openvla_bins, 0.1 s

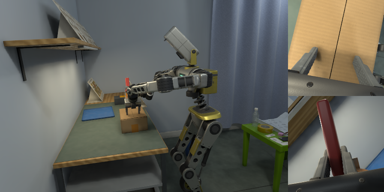R -150 -70 1683, -95 -32 5, -9 38 92, 22. L -79 120 1388, -2 78 62, 98 -10 15, 76. Base. Camera 556, -6 -97 -23

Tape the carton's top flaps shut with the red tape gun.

128 121 121 135 127 129 0 128 128 128 128 128 128 177 128 128 128
